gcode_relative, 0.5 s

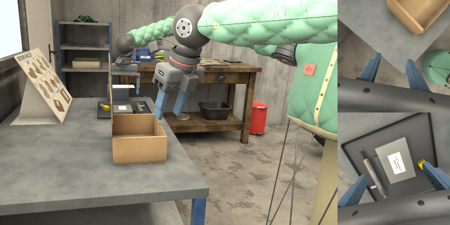R 801 -441 964, 2 2 -100, 97 -22 2, 110. L 807 209 1053, 13 -28 -95, -92 -39 -1, 50. Base. Camera 1026 853 1248, -31 -91 -28, -95 31 4

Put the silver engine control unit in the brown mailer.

T1 G91 G1 X1.5 Y-21.0 Z-29.1 A-0.7 B1.2 C4.9 S109.6
T2 G91 G1 X0.3 Y0.1 Z-0.3
